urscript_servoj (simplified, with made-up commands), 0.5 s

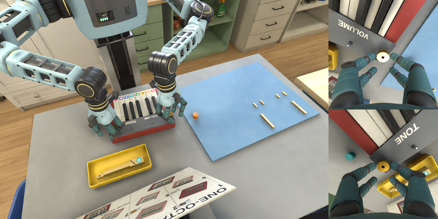R joints 95 42 -106 95 -94 78 -165, 513 -200 69, 7 -9 -99, 77 64 0, 29, tips 18 -22 131, 19 23 131, -19 22 131, -19 -22 131. L joints 75 13 -79 73 -116 90 166, 558 36 70, 16 5 -99, -31 95 0, 29, tips 19 22 131, 19 -23 131, -19 -22 131, -19 22 131. Torso joints 700. Base. Camera 922 -153 630, -57 24 -79, 45 89 -5
right: servoj([1.6564, 0.7289, -1.8577, 1.6630, -1.6415, 1.3640, -2.8875])
right: rq_move(190)
right: set_thumb([0.018, -0.022, 0.131])
right: set_index([0.019, 0.023, 0.131])
right: set_middle([-0.019, 0.022, 0.131])
right: set_ring([-0.019, -0.022, 0.131])
left: servoj([1.3052, 0.2194, -1.3732, 1.2666, -2.0273, 1.5781, 2.8946])
left: rq_move(190)
left: set_thumb([0.019, 0.022, 0.131])
left: set_index([0.019, -0.023, 0.131])
left: set_middle([-0.019, -0.022, 0.131])
left: set_ring([-0.019, 0.022, 0.131])
set_torso([0.700])
set_base([0.000, 0.000, 0.0000])

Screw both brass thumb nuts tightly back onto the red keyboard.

right: rq_move(210)
right: set_thumb([0.018, -0.018, 0.131])
right: set_index([0.019, 0.018, 0.131])
right: set_middle([-0.019, 0.018, 0.131])
right: set_ring([-0.019, -0.018, 0.131])
left: servoj([1.3060, 0.2171, -1.3707, 1.2598, -2.0225, 1.5779, 2.8883])
left: rq_move(212)
left: set_thumb([0.019, 0.017, 0.131])
left: set_index([0.019, -0.018, 0.131])
left: set_middle([-0.019, -0.017, 0.131])
left: set_ring([-0.019, 0.018, 0.131])
